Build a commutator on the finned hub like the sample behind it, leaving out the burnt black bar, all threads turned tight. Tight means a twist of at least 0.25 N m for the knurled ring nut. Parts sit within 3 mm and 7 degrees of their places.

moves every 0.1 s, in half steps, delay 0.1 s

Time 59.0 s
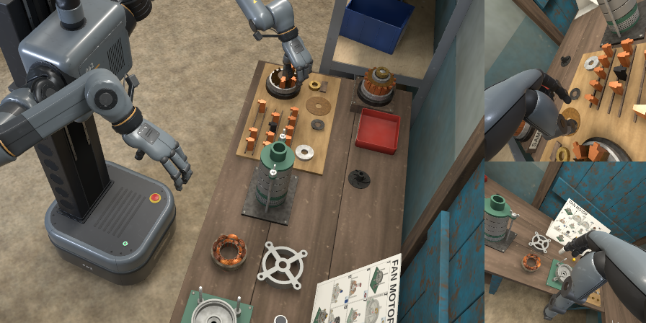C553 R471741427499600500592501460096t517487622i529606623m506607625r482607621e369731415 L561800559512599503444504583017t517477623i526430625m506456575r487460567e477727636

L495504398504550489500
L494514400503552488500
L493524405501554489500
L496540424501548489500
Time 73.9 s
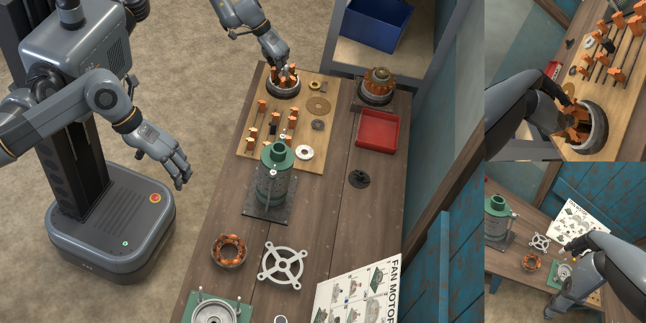C553 R471741428499600500592501460096t517487622i529606623m506607625r482607621e369732415 L547807580522597510430509571002t516467623i524444625m506455563r486457556e457729648

L507514505
L504516502
L502518499
L500518500
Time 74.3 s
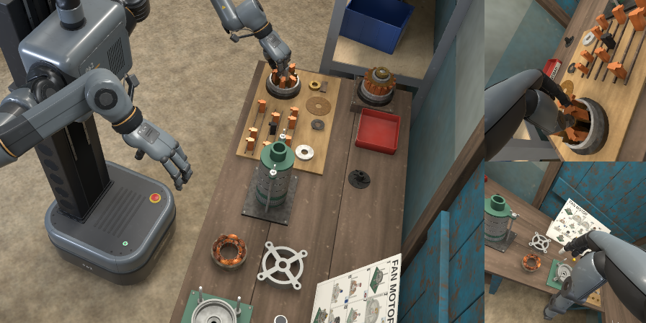C553 R471741428499600500592501460096t517487622i529606624m506607625r482607621e369732415 L549810580522597510430509571002t516467623i524444625m506455563r486457556e459729647

L498516501
L497510500
L499504498
hold
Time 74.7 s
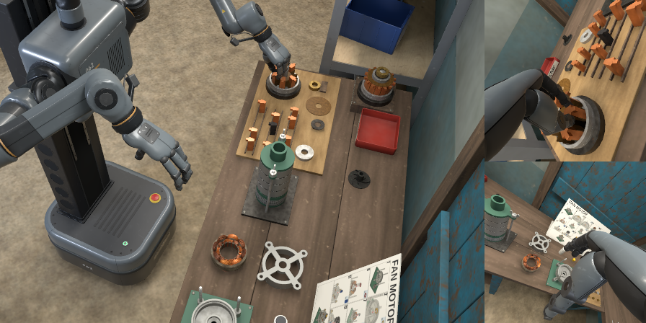C553 R471741428499600500592501460096t517487622i529606623m506607625r482607621e369732415 L549814580522597510430509571002t516467623i524444625m506455563r486457556e461730647

hold
hold
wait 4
Lt502496499i500505498
Lt501500500i500501500
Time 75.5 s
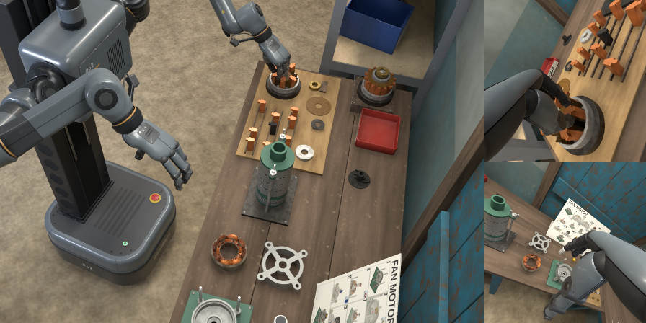C553 R471741428499600500592501460096t517487622i529606623m506607625r482607621e369732415 L549814580522597510430509571002t516467623i524444625m506455563r486457556e461730647

Lt500501500i500499500
Lt500501500i500498500
L499498498t500502500i500498500
Lt500503500i500497500
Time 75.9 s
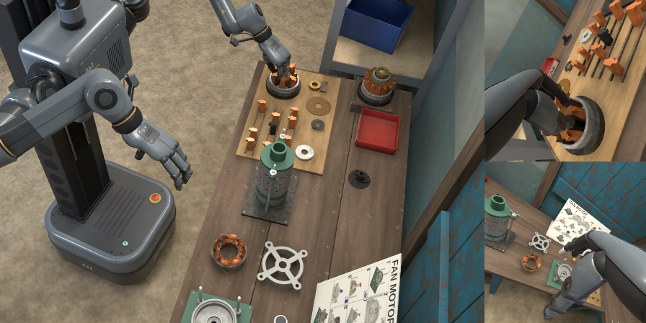C553 R471741428499600500592501460096t517487622i529606623m506607625r482607621e369732415 L549814580522597510430509571004t516469624i524442625m506455563r486457556e461730647

Lt500508500i501489500m500501504r500502504
Lt501509500i501489500m500500506r500501505
Lt501506500i501488500m500499507r500501505
Lt501502500i501489500m500500506r500501506
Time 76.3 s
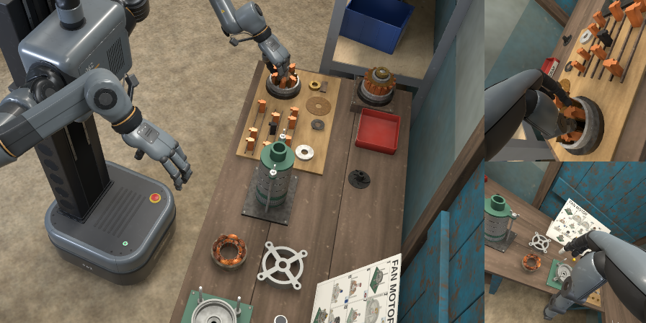C553 R471741428499600500592500460096t517487622i529606624m506607625r482607621e369732415 L548813580522597510430509571013t516476624i525438624m506456566r487458559e460730647

Li501489501m500500505r500501505
Li501489501m500501504r500501504
Lt500499500i501489502r500501502
L506500501i501488502m500500502
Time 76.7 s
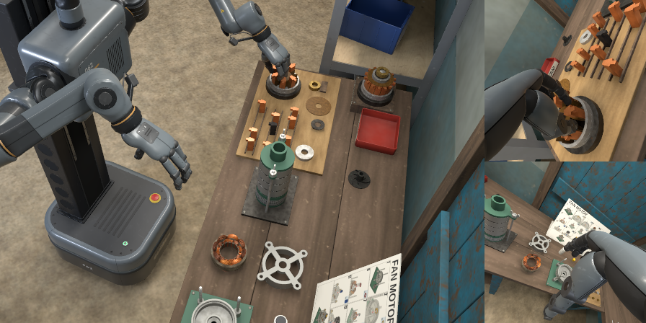C553 R470741428499600500592500460096t517487622i529606623m506607625r482607621e369732415 L548813580522597510430509571017t517478624i525434624m506456573r487459565e460730647

L506488501i501488502m500500501r500500501
L507468499i501488502
L502450486500504500500i501489501
L491438463501514502500
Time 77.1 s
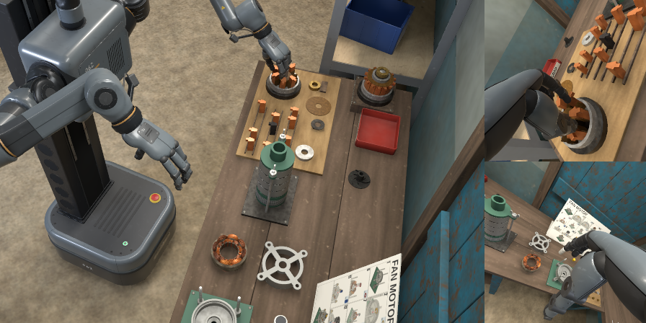C553 R471741428499600500592501460096t517487622i529606624m506607625r482607621e369732415 L549809580523597509430509571020t517477624i526425626m506456575r487460567e459729648

L480448437503526500500i500504500
L471472413503534500500i499508500
L467492401502538499500
R503500500 L467500398502540499500i500505499
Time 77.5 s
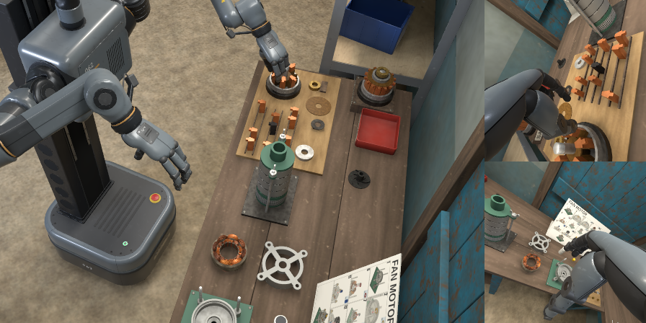C553 R470741428499600500591500460096t517487622i529606623m506607625r482607621e369732415 L543800565524597506447508584019t517477624i526427626m506456575r487460567e461728646

L467502398503538500500e558496467
L466500397501538502500
L467502395502538499500
L467516398502540499500
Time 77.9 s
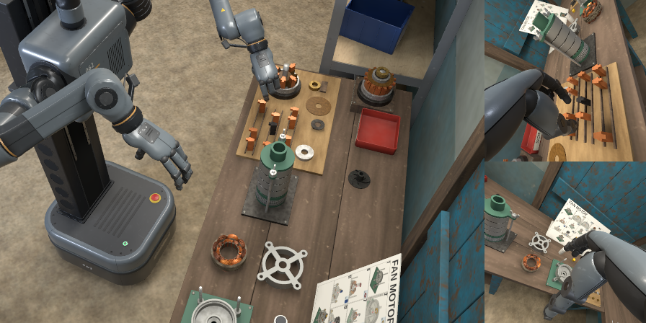C553 R471741428499600500592500460096t517487622i529606623m506607625r482607621e369732415 L536800542525597501473506596018t517477624i526430625m506456575r487460567e472728640

L470530409502540499500
R500500500 L477548426500536500500
L485554453500526500500
L492548481
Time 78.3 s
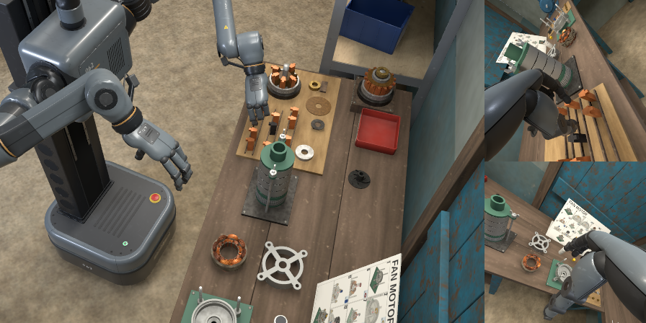C553 R471741427499600500592501460096t517487622i529606623m506607625r482607621e369732415 L530808524525597495501505600018t517477624i526430625m506456575r487460567e486729628

L496532495e511510491
Le503500495
hold
hold
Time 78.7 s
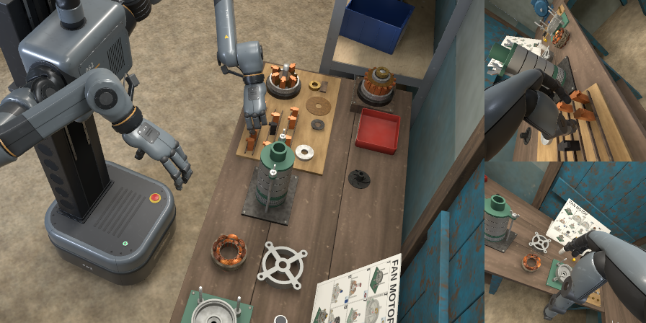C553 R471741428499600500592500460096t517487622i529606624m506607625r482607621e369732415 L529814522525597494503505600018t517477624i526430625m506456575r487460567e489731625

hold
L501516502t500495500i500504500
L501530502500502500500
L500530500i500504500
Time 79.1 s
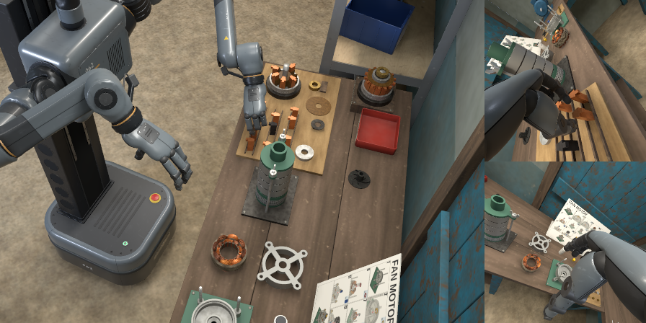C553 R471741428499600500592500460096t517487622i529606623m506607625r482607621e369732415 L529816522525597494503505600015t517475624i525432625m506456575r487460567e490731625

L502522499t500496500i500504500
L500512500t500496500i500504500
Lt500496500i500504500
Lt500495500i500504500
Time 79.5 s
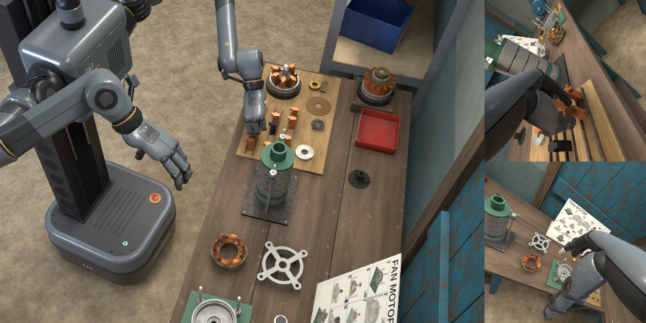C553 R471741428499600500592501460096t517487622i529606623m506607625r482607621e369732415 L530820522525597494504505600007t517470624i525437625m506456575r487460567e491734624

Lt500495500i500504500
Lt500495500i500504500
Lt500499500i500501500
Lt501496498i500504498m500500499r500500499
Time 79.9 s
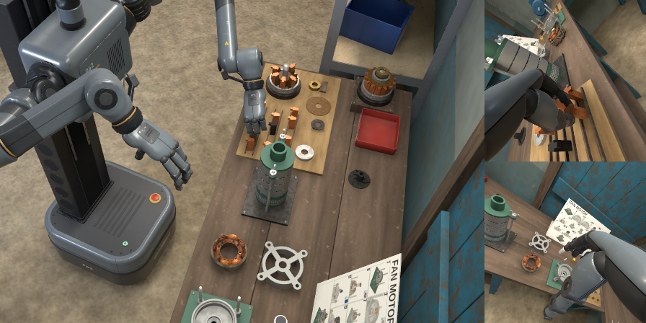C553 R471741428499600500592501460096t517487622i529606624m506607625r482607621e369732415 L530820522525597494504505600002t517467624i525440625m506456575r487460567e491734624

Lt501492497i499508497m500500497r500500497
hold
Lt501492498m500500497r500500497
Lm500500497r500500497
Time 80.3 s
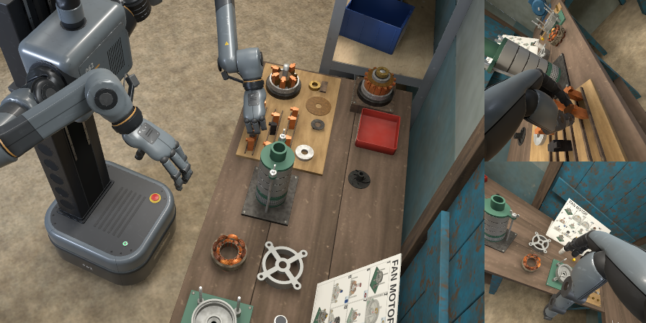C553 R471741428499600500592501460096t517487622i529606623m506607625r482607621e369732415 L530820522525597494504505600001t516466623i525441624m506456572r487459564e491734624

Lm500500497r500500497
Lt502492498i500508497m500500497r500500497
L500496500m500500497r500500497
L500480500m500500497
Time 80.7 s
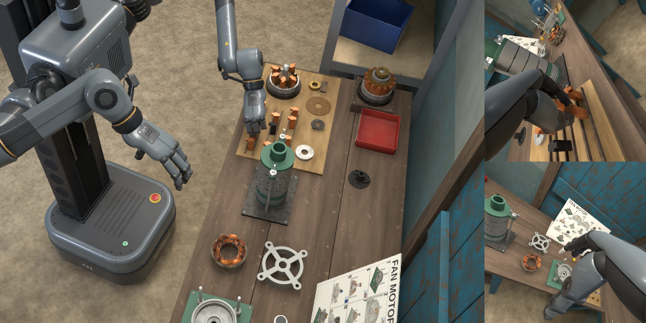C553 R471741428499600500592501460096t517487622i529606623m506607625r482607621e369732415 L530820522525597494504505600000t516465623i525441624m506456569r487459561e491734624

L500458500m500500497r500499497
L500434500500494500500
L500418503500486500500m500500497
L502424509500468500500
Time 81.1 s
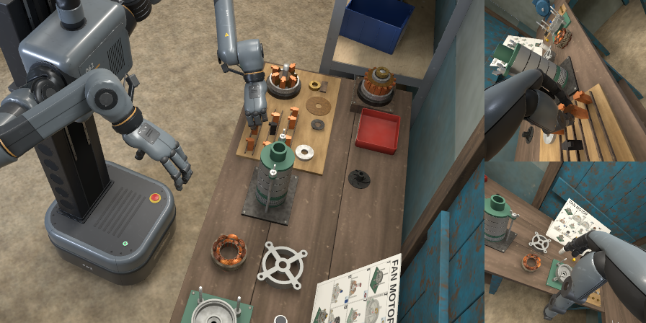C553 R471741428499600500592501460096t517487622i529606624m506607625r482607621e369732415 L530812522525597494502505600000t516465623i525441624m506456565r487459558e489730625

L508444517500444500500m500499498r500499499
L516462523500430500500
L520474528497424500500
L522486534497422500500
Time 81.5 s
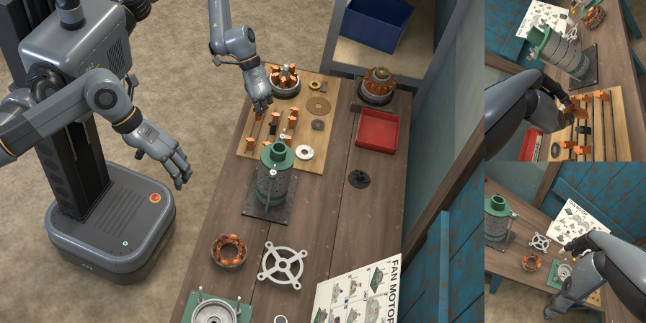C553 R471741428499600500592501460096t517487622i529606624m506607625r482607621e369732415 L532798527525597506460505591001t516465623i525441624m506455563r486458556e484729630

L524492540499422498500
L528496544500422500500
L530500547500422500500
L532502549500422500500
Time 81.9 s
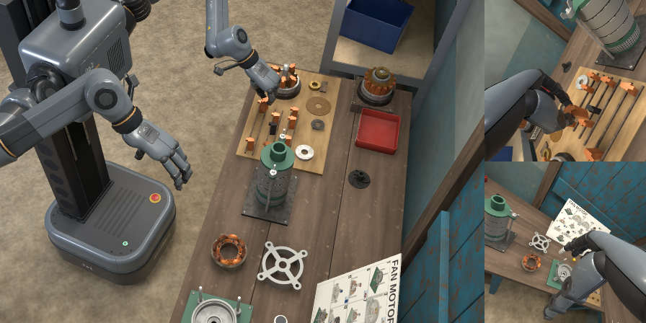C553 R471741428499600500592501460096t517487622i529606623m506607625r482607621e369732415 L538797536519597517416507554001t516465623i525441624m506455563r486458556e486730629

L529502549500422500500
L529500549500422500500
L530500550502422499500e527498463
L530500550502422499500e524492460
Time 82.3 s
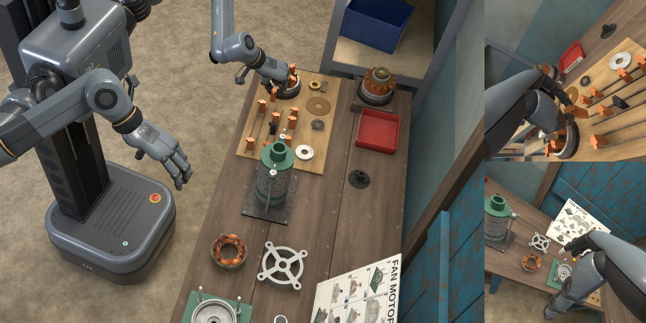C553 R471741428499600500592501460096t517487622i529606623m506607625r482607621e369732415 L544797547507597524400507498001t516465623i525441624m506455563r486458556e491732623

L530500550500422500500e523492458
L530500550500422500500e521498462
L530500550500422500500e521504462
L530502550501424502500e520506464
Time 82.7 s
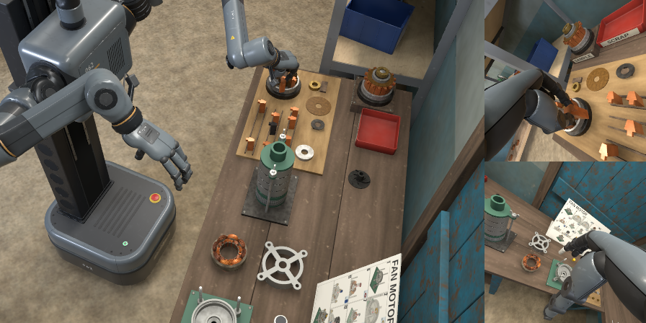C553 R471741427499600500592501460096t517487622i529606624m506607625r482607621e369732415 L549797557495597524414508450001t516465623i525441624m506455563r486458556e495730616

L531500552503424500500e517504466
L530500553502422499500e516488456
L528500552502422499500e510470451
L528498552502424499500e511468443
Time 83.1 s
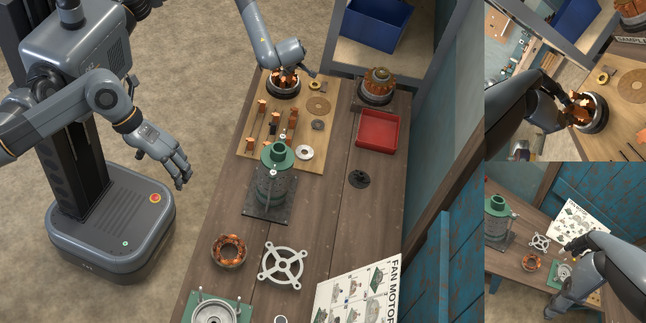C553 R471741428499600500592501460096t517487622i529606623m506607625r482607621e369732415 L557797569481597516463508407001t516465623i525441624m506455563r486458556e499730608

L530498553502424499500e510476438
L530506553502426499500e513504446
L528516552502432499500e517534458
L518530539502454499500
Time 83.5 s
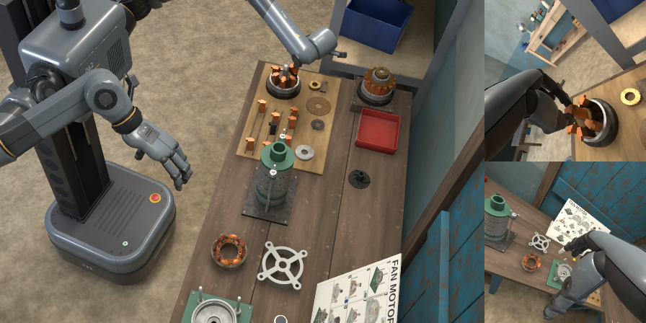C553 R471741427499600500592500460096t517487622i529606623m506607625r482607621e369732415 L562798579476597506512509401001t516465623i525442624m506455563r486458556e501727595

L511534520
L503524507500496500500
hold
hold
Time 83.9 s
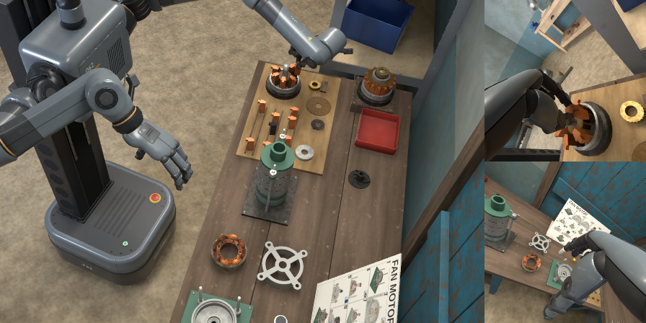C553 R471741428499600500592501460096t517487622i529606624m506607625r482607621e369732415 L565805584475597501533509406000t516465623i525442624m506455563r486458556e504734592

hold
L500502497501504492500
L499506493502508486500
L498510494502506490500
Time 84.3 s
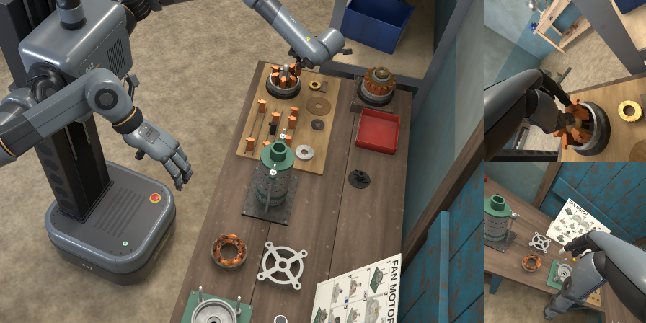C553 R471741428499600500592501460096t517487622i529606623m506607625r482607621e369732415 L565805583479598502531508405000t516465623i525442624m506455563r486458556e504733593

L496514498t503492498
L492516499
L488514502
L491512502
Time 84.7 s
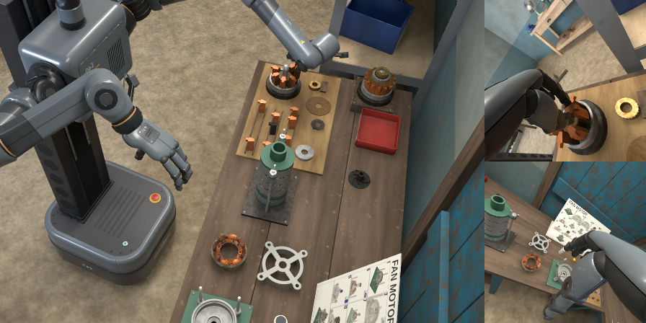C553 R471741427499600500592501460096t517487622i529606623m506607625r482607621e369732415 L564808583481598503530509405000t517465623i525442624m506455563r486458556e503732594

L496512501
L497518500
L500520500
L500516500
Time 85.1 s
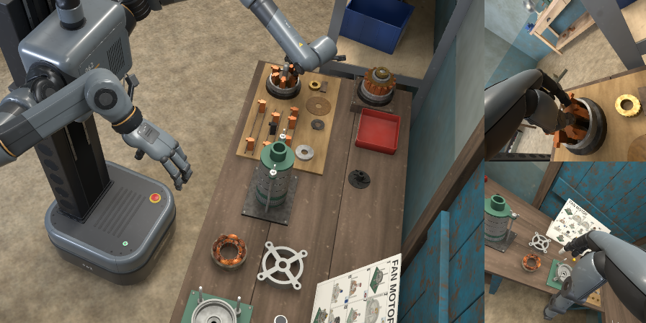C553 R471741428499600500592501460096t517487622i529606623m506607625r482607621e369732415 L563811583481598503530509405000t517465623i525442624m506455563r486458556e503733595

L500510500
L500504500
hold
hold
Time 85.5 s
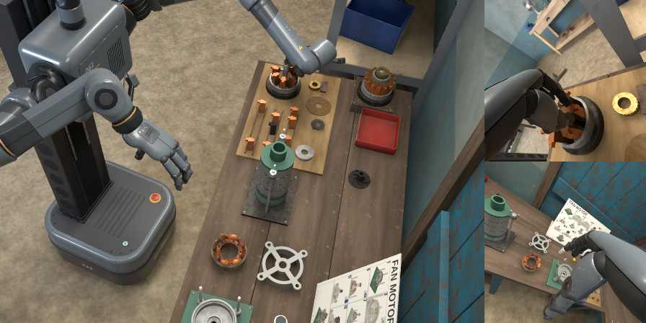C553 R471741428499600500592501460096t517487622i529606624m506607625r482607621e369732415 L563814583481598503530509405000t517465623i525442624m506455563r486458556e504735595

Lt501496499i500504499
Lt499500500i500501500
Lt500501500i500499500
Lt500502500i500498500
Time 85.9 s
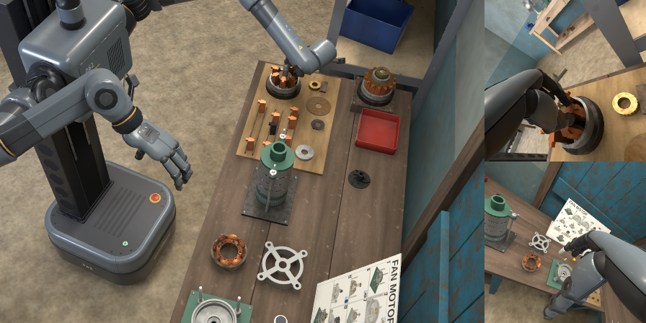C553 R471741428499600500592501460096t517487622i529606624m506607625r482607621e369732415 L563814583481598503530509405002t516466624i525441625m506455563r486458556e504735595

Lt501502500i500498500
Lt500503500i500497500
Lt500509500i501491500m500501504r500501504
Lt500509500m500502507r500502506
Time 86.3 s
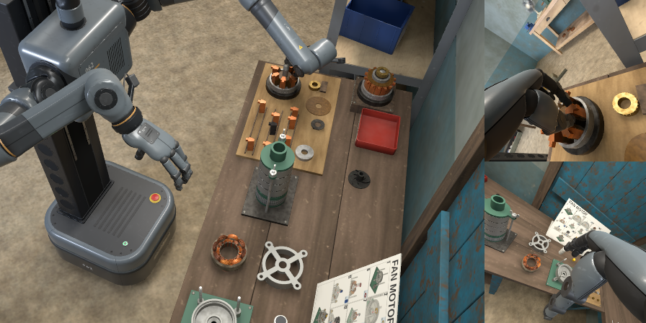C553 R471741428499600500592501460096t517487622i529606623m506607625r482607621e369732415 L563814583481598503530509405005t517468624i525438624m506455563r486458556e504735595

Lt500508500i501492501m500501508r500503507
Lt500506500i501493501m500501507r500501506
Li501492501m500500505r500500504
Lt499504500r500499503
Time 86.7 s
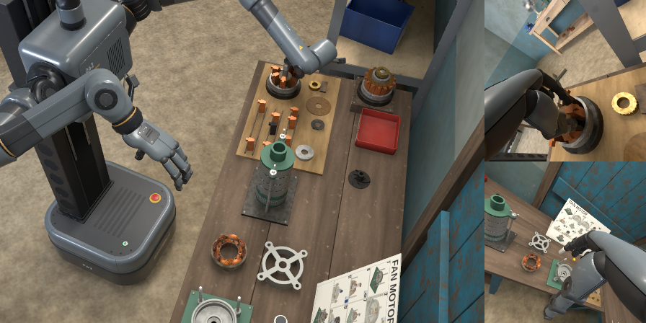C553 R471741427499600500592501460096t517487622i529606624m506607625r482607621e369732415 L563813583482598503530508405014t518476623i525433624m506457572r487460564e504735594

L497500503t499504500i501492501m500499502r500500502
L495498504i501492501
L495486504t498504500i501492501
L495466504i501491501
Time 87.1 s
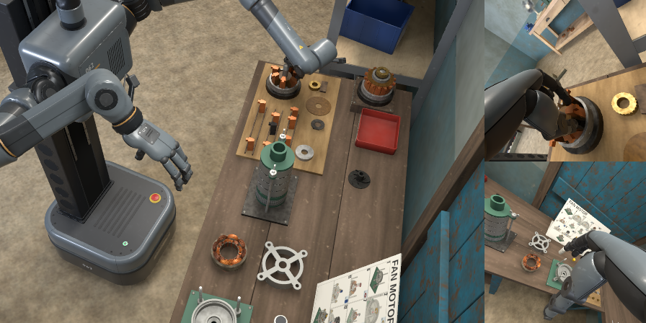C553 R471741427499600500591501460096t517487622i529606623m506607625r482607621e369732415 L563813583482598503530508405016t518477623i525432624m506456574r487460567e504735595

L485448491499504498500e488462514
L465440469498512494500t499500501i500496501e480444526
L447452443497518490500t500498500i499504500e475444530
L430476425497520490500t501497500i500507499
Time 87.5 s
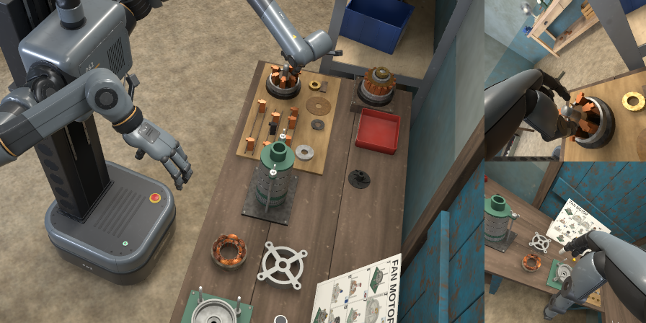C553 R471741428499600500592501460096t517487622i529606623m506607625r482607621e369732415 L558802579485599503524507403024t516480624i526423626m506456575r487460567e501727598

L421498417497520490500
L420512416497522490500i500503500
L428528427496522488500
L440550441494522489500e503498488
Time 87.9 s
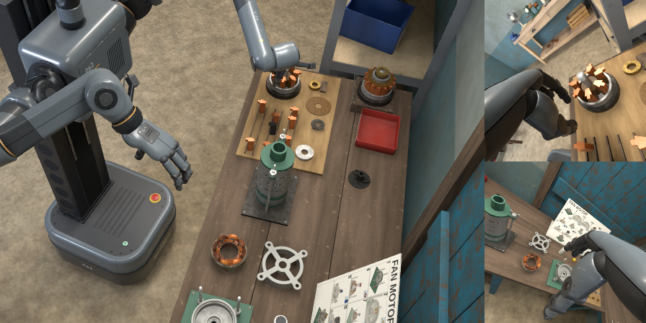C553 R471741428499600500592501460096t517487622i529606624m506607625r482607621e369732415 L542802561495600503508503400018t517477623i526430625m506456575r487460567e497720602

L459558459494518492500e503490472
L481552479e501476456
L495534494e499476460
L501514502500500500500
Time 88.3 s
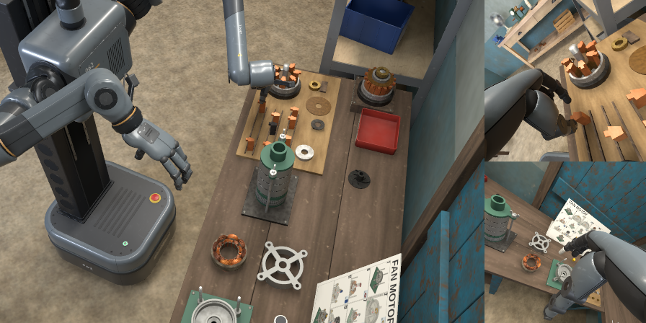C553 R471741428499600500592501460096t517487622i529606623m506607625r482607621e369732415 L535814554500600500498500400018t517477623i526430625m506456575r487460567e498717596

hold
hold
hold
L500516500500502500500t500496500i500506499
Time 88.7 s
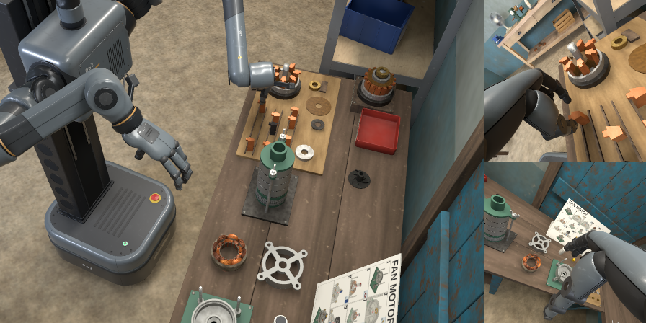C553 R471741428499600500592501460096t517487622i529606623m506607625r482607621e369732415 L535814554500600500498500400018t517477623i526430625m506456575r487460567e498716594

L502530499500504500500e506508488
L500532500i500506500e504500479
L501522502t500496500i500504500e500494477
L500510500i500503500e499494486
